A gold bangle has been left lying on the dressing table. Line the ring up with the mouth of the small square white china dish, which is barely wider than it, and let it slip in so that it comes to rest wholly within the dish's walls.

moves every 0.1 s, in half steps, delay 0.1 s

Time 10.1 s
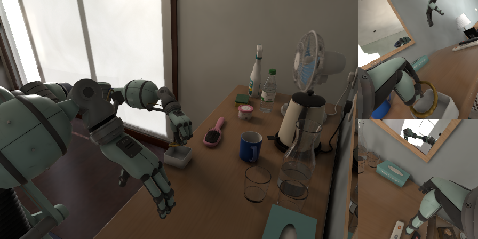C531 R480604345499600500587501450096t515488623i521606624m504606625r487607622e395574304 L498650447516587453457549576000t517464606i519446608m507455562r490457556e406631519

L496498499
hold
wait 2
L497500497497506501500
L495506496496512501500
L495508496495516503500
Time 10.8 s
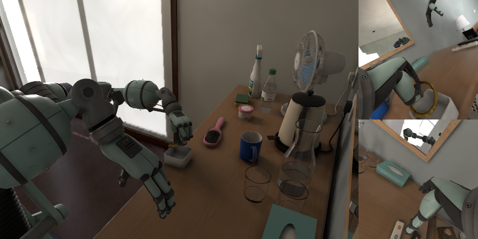C531 R480604345499600500587501450096t515488623i521606624m504606625r487607622e395574304 L498651446514586451459550576000t517464606i519446608m507455562r490457556e407631519

L494512498494516505500
L496518499
L494526500
L494530500e516496495
L495528503
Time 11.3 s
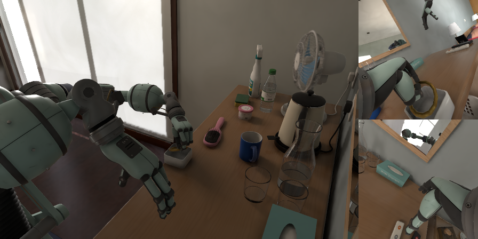C531 R480604345499600500587501450096t515488623i521606624m504606625r487607622e395574304 L498656445508585448464551578000t517464606i519446608m507455562r490457556e410633517

L495526503500502500500
L496522501
L496514501
L496508501
Lt501495498i501506495
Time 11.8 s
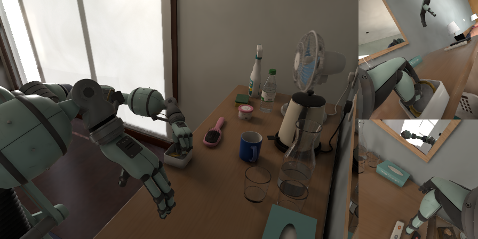C531 R480604345499600500587501450096t515488623i521606624m504606625r487607622e395574304 L498662446508585448465551578000t517464606i519446608m507455562r490457556e410634517

L496500501
hold
hold
Lt500497499i500503498
Lt499500500i500500501
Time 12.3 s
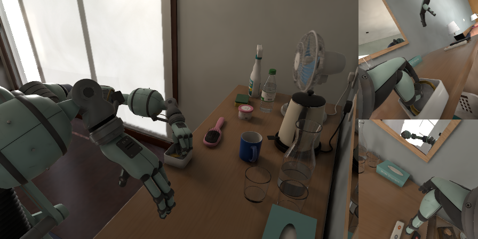C531 R480604345499600500587501450096t515488623i521606624m504606625r487607622e395574304 L498663446508585448465551578000t518464606i519446608m507455562r490457556e410634517

Lt500501500i500499500
Lt500501500
Lt501501500i500499499
Lt500502500i500498500
Lt500506502i499493500m500501505r500502504
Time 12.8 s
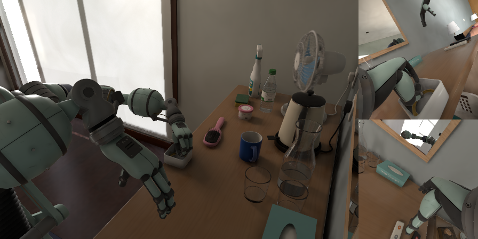C531 R480604345499600500587501450096t515488623i521606624m504606625r487607622e395574304 L498663446508585448465551578001t518465606i519445608m507455562r490457556e410634517

Lt500505500i499493500m500502507r500501505
Lt500502500m500501508r500501505
Lm500500506r500501506
L496492501t500499500i500499500m500500505
L494478500m500500502r500501504
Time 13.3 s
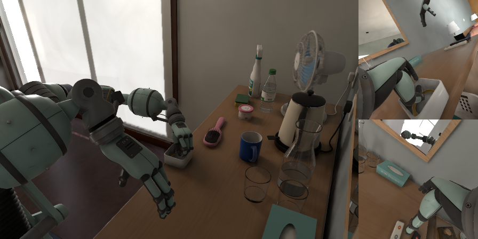C531 R480604345499600500587501450096t515488623i521606624m504606625r487607622e395574304 L498662446508585448465551578008t518469606i518437608m507456572r490459563e410634517

L489462501m500500502
L485444500
L471430499
L452420500e488482513
L431422499e471492514
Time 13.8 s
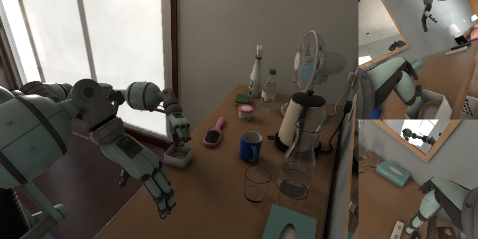C531 R480604345499600500587501450096t515488623i521606624m504606625r487607622e395574304 L494650446508585448465551578007t518469606i518437608m507456574r490460566e408633518

L417432497e461502511
L415448496e460510506
L427466498e467510504
L452482500e484502503
L477492499
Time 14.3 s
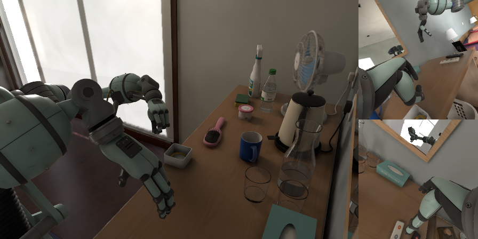C531 R480604345499600500587501450096t515488623i521606624m504606625r487607622e395574304 L475637445509585449464551579007t518469606i518437608m507456574r490460566e394636521

hold
hold
L497498501498500499500
hold
hold
